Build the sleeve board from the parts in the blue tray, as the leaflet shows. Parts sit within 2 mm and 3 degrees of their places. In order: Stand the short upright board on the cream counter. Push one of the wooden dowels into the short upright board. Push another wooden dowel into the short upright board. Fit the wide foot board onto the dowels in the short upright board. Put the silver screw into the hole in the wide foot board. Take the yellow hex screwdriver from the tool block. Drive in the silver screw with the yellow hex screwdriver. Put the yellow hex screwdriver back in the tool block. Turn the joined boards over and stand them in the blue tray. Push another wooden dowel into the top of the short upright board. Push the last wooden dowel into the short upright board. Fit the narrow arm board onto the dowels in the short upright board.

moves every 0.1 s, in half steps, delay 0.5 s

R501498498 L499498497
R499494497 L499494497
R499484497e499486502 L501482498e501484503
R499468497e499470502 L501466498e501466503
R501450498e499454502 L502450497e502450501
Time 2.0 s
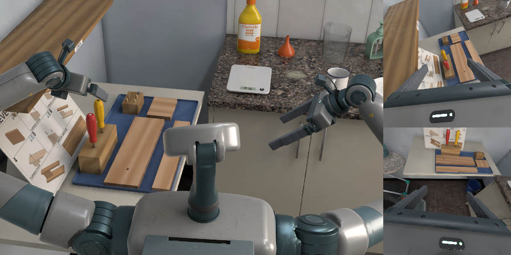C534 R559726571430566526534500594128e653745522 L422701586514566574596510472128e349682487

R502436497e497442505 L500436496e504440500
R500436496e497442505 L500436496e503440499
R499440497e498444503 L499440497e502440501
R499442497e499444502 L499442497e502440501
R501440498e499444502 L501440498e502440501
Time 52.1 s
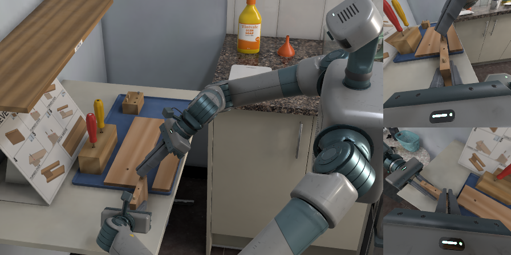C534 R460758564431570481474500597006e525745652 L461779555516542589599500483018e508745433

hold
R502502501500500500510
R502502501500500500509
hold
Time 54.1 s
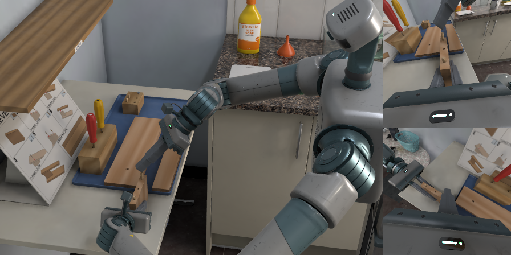C534 R460754564431571482474499597000e523742651 L461779555516542589598500483018e508746433

R502528501
R502532501
R503538502
R502542501
R502544501
R502542501500500496500
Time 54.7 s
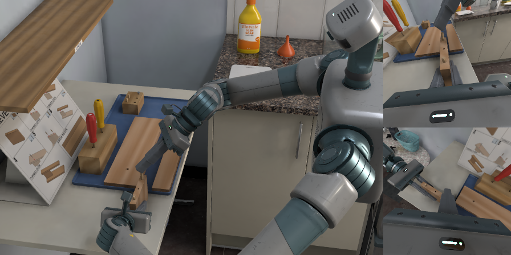C534 R460755564431571482474499597000e523743651 L461779555516542589598500483018e508746433

hold
hold
hold
R502518504
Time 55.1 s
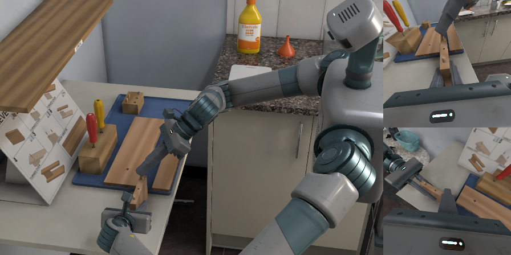C534 R460758564430569482474499597000e525745652 L461779555515542590599500483018e508746433

R500498507502498492500
R499478518502492492500
R497458533501484494510
R494448550501474498507
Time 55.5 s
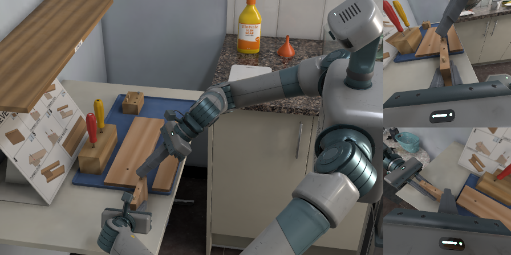C534 R460759564429568481474500597000e526746652 L461779555515541590599500483018e508746433

R494456561501466498523
R494470566500462500500
R492480565500464500540
R493488559499468502532
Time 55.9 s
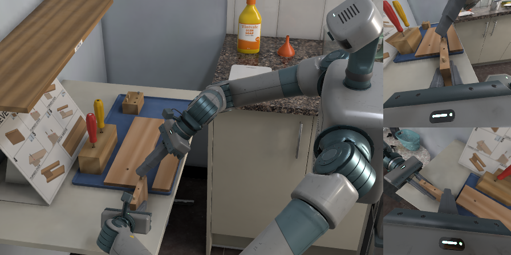C534 R460758565431570480472499596000e526745653 L461779555516541590599500483018e508746433

R495492553499472502540e544476563
R495496548497474501532
R495498548498474499529
R496498551500472500500
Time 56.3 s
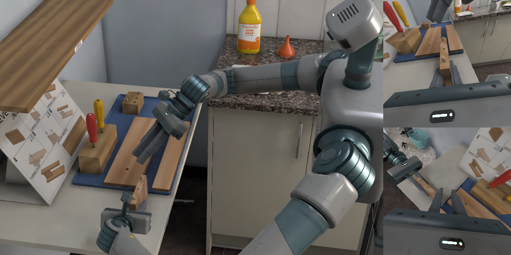C534 R458751575437571469455499589041e530739665 L461779555516541590598500483018e508746433

R495498555500470500507
R493498563500466500500
R493500570500462500500
R491502578500458500500
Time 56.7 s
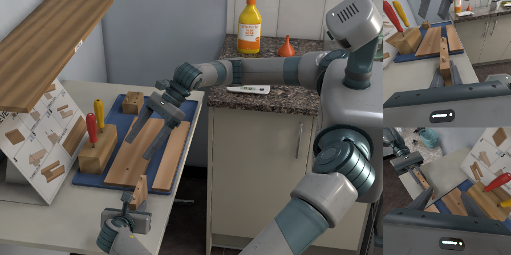C534 R457750583443570458441499581106e537735677 L461779555516541590598500483018e509746433

R492508584500456500500
R492522584499454502500
R493538586499454502500
R492554584499454502500
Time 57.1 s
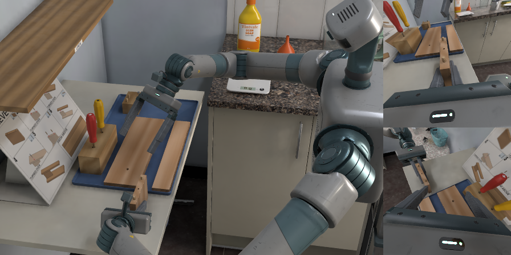C534 R456750593451571449427500569122e543732684 L461779555516541590599500483018e509746433

R494566580500456500500
R496572570502462501500
R498572559502470501500
R499564541502478501500
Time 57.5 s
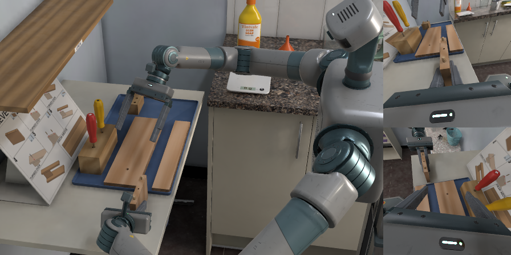C534 R454753606466571438413500548122e547729688 L461779555516541590599500483018e509746433

R500552528502486501500
R501534514
hold
hold
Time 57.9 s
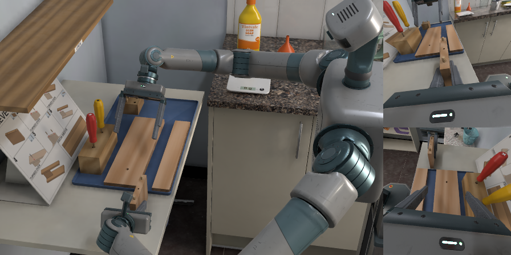C534 R453762618480570432404500528122e547732687 L461779556516541590598500483018e509746433

R501500498500500500500
hold
hold
hold
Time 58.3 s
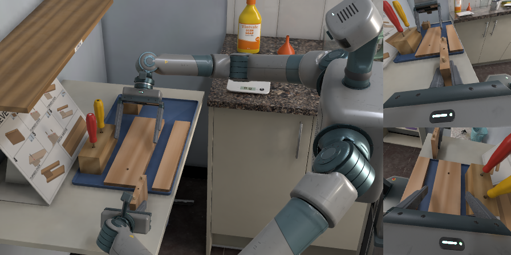C534 R452772624487571430402499518122e545734684 L461779556516541590598500483018e509746433

hold
hold
R501496498
hold
hold
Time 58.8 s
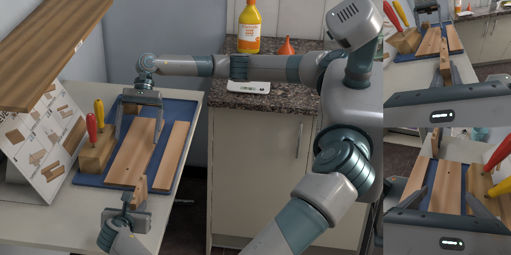C534 R452772624487571430402500518122e545734684 L461779556516541590598500483018e509746433

hold
hold
hold
hold
R503506499
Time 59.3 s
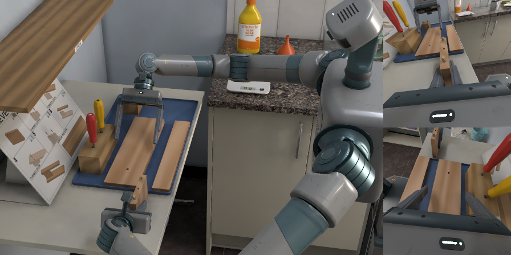C534 R452772624487571430402500518122e545734684 L461779556516541590598500483018e509746433

R503516499
R503526499
R503532499
R503536499
R503536499
R503530499
